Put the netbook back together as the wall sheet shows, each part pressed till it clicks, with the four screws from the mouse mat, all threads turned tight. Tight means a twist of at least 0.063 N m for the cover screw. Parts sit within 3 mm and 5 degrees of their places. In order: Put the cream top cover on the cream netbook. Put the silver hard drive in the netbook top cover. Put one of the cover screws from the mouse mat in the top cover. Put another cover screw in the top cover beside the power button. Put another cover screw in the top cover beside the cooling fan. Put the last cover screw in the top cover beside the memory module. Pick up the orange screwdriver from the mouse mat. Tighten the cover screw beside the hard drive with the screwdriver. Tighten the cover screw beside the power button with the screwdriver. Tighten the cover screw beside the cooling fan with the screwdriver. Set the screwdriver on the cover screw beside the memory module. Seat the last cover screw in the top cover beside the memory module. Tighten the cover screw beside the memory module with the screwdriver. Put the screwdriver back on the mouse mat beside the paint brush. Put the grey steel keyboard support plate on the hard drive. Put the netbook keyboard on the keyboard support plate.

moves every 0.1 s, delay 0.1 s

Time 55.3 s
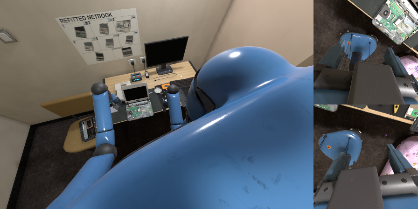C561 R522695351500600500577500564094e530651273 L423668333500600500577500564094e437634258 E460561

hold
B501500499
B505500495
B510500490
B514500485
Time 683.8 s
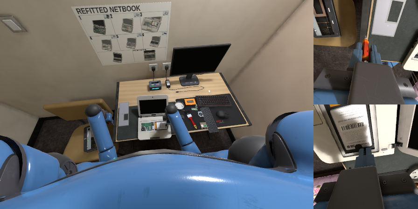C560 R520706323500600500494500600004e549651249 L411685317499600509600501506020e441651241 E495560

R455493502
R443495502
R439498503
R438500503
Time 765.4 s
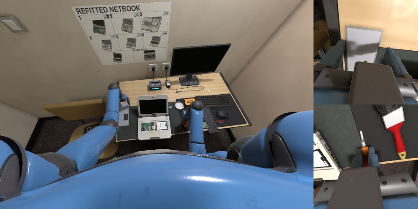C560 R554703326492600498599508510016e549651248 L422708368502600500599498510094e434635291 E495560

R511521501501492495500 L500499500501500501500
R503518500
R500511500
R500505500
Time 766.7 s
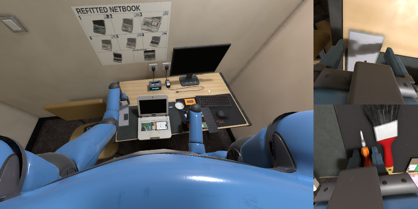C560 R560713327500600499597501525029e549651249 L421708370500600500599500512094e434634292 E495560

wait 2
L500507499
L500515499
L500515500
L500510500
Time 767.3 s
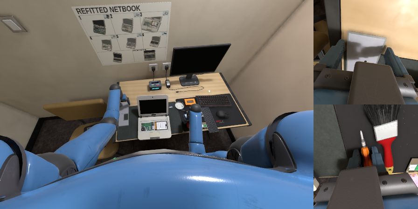C560 R560713327500600499597501525029e549651249 L421712370500600500599500512094e433633293 E495560

hold
L500501499
hold
hold
L500500500500500500493
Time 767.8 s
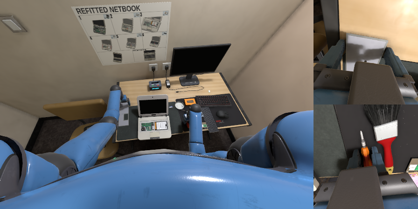C560 R560713327500600499597501525029e549651249 L421714369500600500599500512094e433633294 E495560

hold
hold
hold
L500499500500500500493
hold
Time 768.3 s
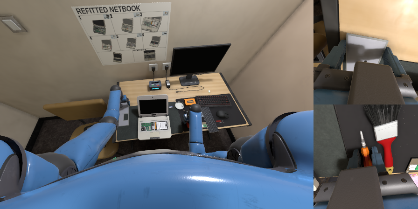C560 R560713327500600499597501525029e549651249 L421714369500600500599500512087e433633293 E495560

L500500500500500500493
hold
hold
R500493499500500500540 L501492500
R503485500500500500540 L502485497499501500500
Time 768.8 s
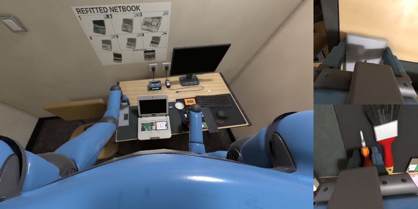C560 R560713327500600499597501525029e549651249 L421714369500600500599500512086e433633294 E495560

R516480503500502500540 L510481483498507500500
R532478506500504500540 L518480469496513501500
R545484507500505500540 L523480459495517501500
R552492508500505500540 L524480454495519501500
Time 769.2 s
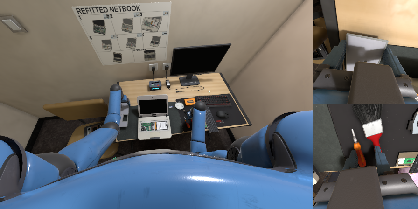C560 R568705328500600499598501522048e550651251 L426707362499600498600501502086e436639285 E495560

R554497509500505500527 L526482453495519500500
R555500508500504500500 L529484455495519500500
R555502507500503499500 L535486460496518499500
R553504507 L541489465497518498500
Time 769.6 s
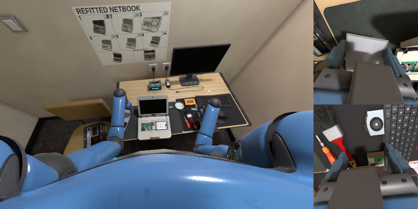C560 R591703332498600500599502515090e556650261 L437699343497600492596501474086e441647268 E495560

R542506505500501499500 L547493472499519498500
R528507503 L551496478500519498500
R514505501 L553499483500521497500
L554502486500524496500
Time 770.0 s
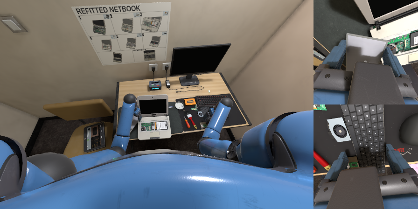C560 R609706334499600500599501513090e564647269 L457695330496600492585499448086e445649257 E495560

R500500500500500499500 L555504489501527496500
L555505491502528496500
R499500500 L556506492502529495500
L556506492502529496500
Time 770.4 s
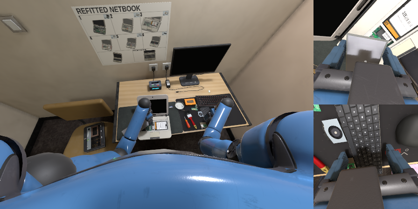C560 R610706334500600500599500513090e564647269 L481696325498600495559497419086e449649256 E495560

L556505491503529496500
L554505491504527496500
L543508493503521497500
L530510495502514498500
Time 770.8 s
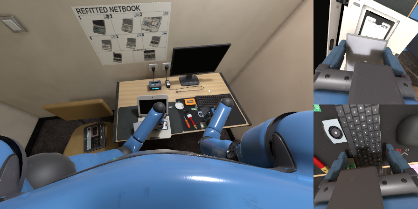C560 R610706334500600500599500513090e564647269 L504699321502600499520498402086e455648258 E495560

L516511497501507499500
L505509499
L500505500
hold
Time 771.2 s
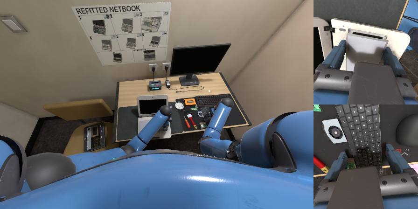C560 R610706334500600500599500513090e564647269 L513703319503600500506500400086e458647259 E495560

hold
L500503500
L500506500
L500506500
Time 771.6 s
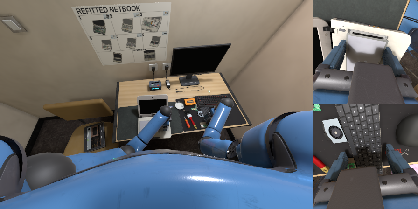C560 R610706334500600500599500513090e564647269 L513705319503600500506500400086e458648259 E495560

L500504500
L500502500
hold
L500500500
